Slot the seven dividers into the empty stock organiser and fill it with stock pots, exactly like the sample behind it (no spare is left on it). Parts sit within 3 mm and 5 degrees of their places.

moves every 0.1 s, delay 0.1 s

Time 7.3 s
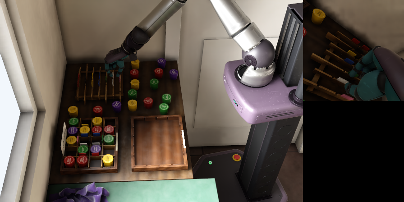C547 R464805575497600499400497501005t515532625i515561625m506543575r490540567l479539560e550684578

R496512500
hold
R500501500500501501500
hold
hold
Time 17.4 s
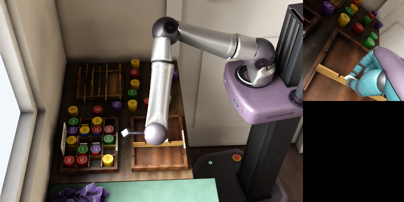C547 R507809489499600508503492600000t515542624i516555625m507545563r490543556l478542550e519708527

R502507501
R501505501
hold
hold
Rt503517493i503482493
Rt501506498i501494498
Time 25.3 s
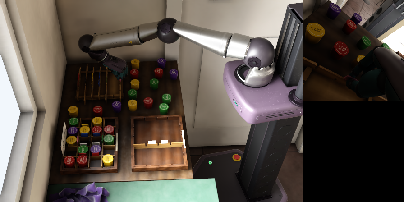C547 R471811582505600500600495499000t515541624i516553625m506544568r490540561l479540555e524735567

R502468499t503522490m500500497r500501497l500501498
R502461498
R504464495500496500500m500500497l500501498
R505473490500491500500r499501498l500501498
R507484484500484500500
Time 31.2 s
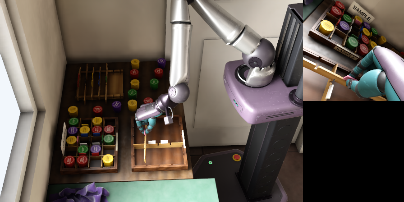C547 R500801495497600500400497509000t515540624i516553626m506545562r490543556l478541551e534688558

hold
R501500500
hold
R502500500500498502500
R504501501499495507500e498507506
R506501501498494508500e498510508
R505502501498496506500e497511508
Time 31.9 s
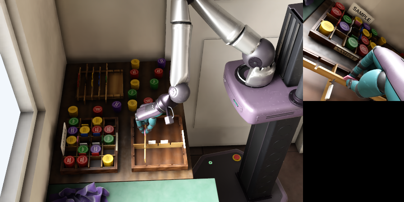C547 R501802496493600500400493506000t515540624i516553626m506545562r490543556l478541551e534689559

R503503500e496509504
R501505500e496508502
R501508500e495509500
R501509500e494510499
R501509500e494510499
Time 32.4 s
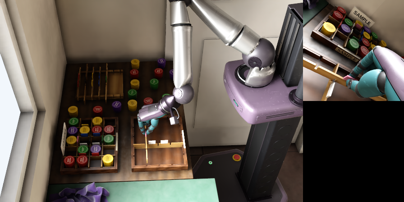C547 R501804496490599498401490503000t515540624i516553626m506545562r490543556l478541551e532693561

R501508501e495509499
R500506501e496507499
R500504501e498505500
R501503501e498504499
R501503500e498504499
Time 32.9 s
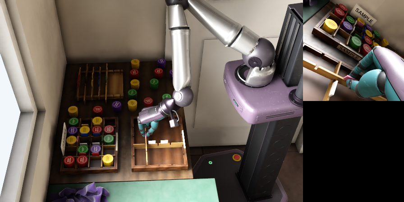C547 R501807496490599498401490503000t515540624i516553626m506545562r490543556l478541551e531696560

R501503500e498503498
hold
hold
hold
hold
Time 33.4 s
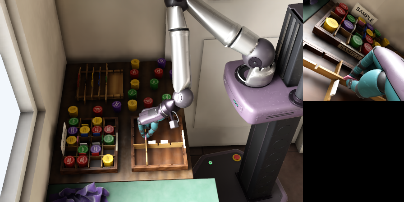C547 R501808496490599498401490504000t515540624i516553626m506545562r490543556l478541551e530696560

hold
hold
hold
R501500501
R500502501
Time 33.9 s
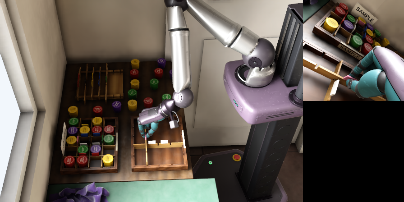C547 R501808496490599498401490503000t515540624i516553626m506545562r490543556l478541551e530696560

R500504501501500500500
R501506500502500500500t504522490i505476488
R501506499503500500500
R501505499503500500500
R501504499
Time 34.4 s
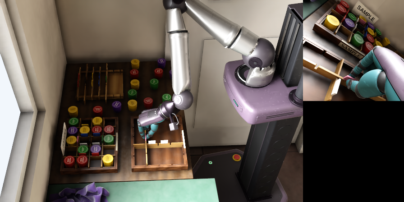C547 R501810496490599501401490503000t515540624i516553625m506545562r490543556l478541551e529698558

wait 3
Rt503518493i504482492
Rt501506498i501494498
Rt500499500i500501500
Rt500497500i500503500
Rt500495500i499505500
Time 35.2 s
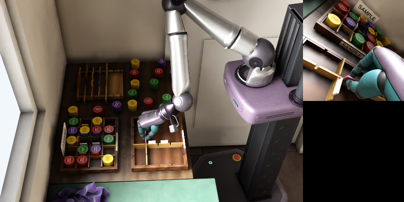C547 R501811495490599502401490503000t515538624i516555626m506545562r490543556l478541551e528699557

Rt500493500i499508499m500499505r500498504l500499501
Rt500495500m500499504l500498505
Ri499504500m500499507r500498507l500499504
R501498500m500500504r500500504l500499503
R501492500r500500502l501500502
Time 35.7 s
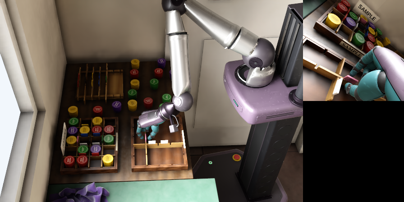C547 R501811496490599502401490503006t515532624i515563625m506543569r490541562l478540555e528699557

R501484501i500499500m500500502r500500502
R499476503m500500502l500500502
R496473507m500500502r500500502l500500502e517475509
R489480516m500500502r500500502e518481516
R480488527m500500502l500500502
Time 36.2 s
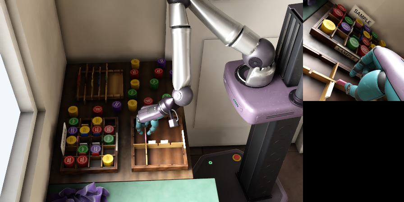C547 R500803497490599502401490503006t515532624i515562625m506543572r490541565l478540558e533690560

R470495540m500500502r500499501
R463498549500500499500m500500502l501500501e523491530
R459499554e522493530
R457499556499499499500e520495526
R457498557499499499500e518495521
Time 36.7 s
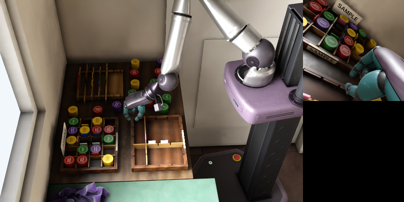C547 R484802517491600501400491503006t515532624i515562625m506543574r490540566l479540560e542687571

R457499557e514497516
R457499557500500499500e509499510
R457499556
R457498556500500499500
R457498556
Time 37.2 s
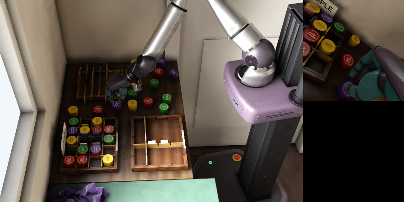C547 R466802541493600501400493502006t515532624i515562625m506543574r490540566l479540560e546685574

R457498556499500499500
R457499556
R456498555
R457497552500499500500
R464499544
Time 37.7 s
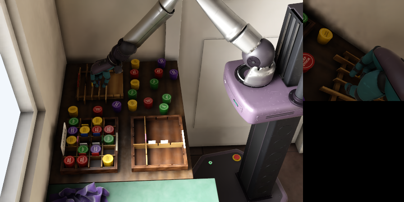C547 R448803564495600499400495502006t515532624i515562625m506543574r490540566l479540560e536686560

R473504535
R484510523e484522492
R492512513e489518498
R497509504e494511500
Re497506502
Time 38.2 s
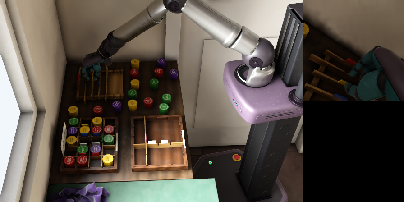C547 R440806574495600500400495501006t515532624i515562625m506543574r490540566l479540560e529694555

hold
R501500500
hold
hold
hold
hold
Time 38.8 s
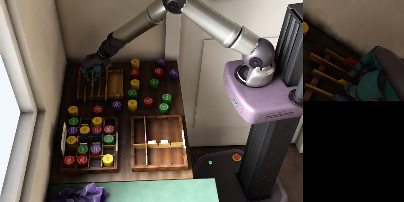C547 R440807574495600500400495502006t515532624i515562625m506543574r490540566l479540560e529694555

R501499499
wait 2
R502504499
R502509499500500499500
R502512499
R501512499
R501510499
